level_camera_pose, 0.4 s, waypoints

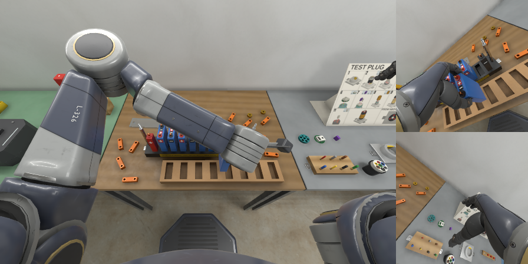R 565 273 345, 1 100 0, -1 0 100, 96, tips 15 -12 123, 21 106 124, 4 106 125, -13 107 122, -28 104 102. L 97 443 245, 0 100 0, 0 0 -100, 64, tips 15 -7 125, 23 -86 125, 6 -86 125, -10 -42 56, -22 -42 51. Base. Head 0 54. Camera 627, 0 81 58, 100 0 0
R641568336501600500499500600096t500500500i500500500m500500500r500500500l500500500 L524611311500600500500500400064t500500500i500500500m500500500r500500500l500500500 B500500500 E500500

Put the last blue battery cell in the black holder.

L535612319501600500500500400050t501472496i499514499m499514498r499500500l500500501 E502500
